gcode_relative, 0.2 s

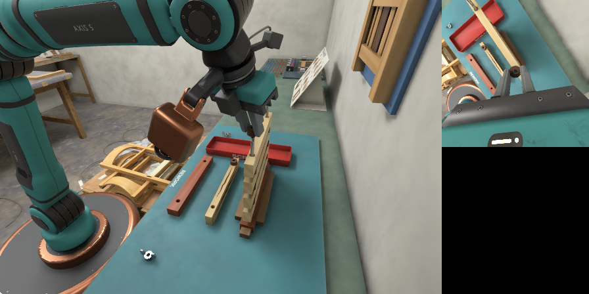R 800 71 1070, 14 38 -91, 94 -35 0, 21. Camera 889 -302 1270, -33 78 -54, 93 36 -4

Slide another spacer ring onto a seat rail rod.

G91 G1 X0.1 Y0.6 Z-22.1 A0.0 B0.0 C0.0 S0.2
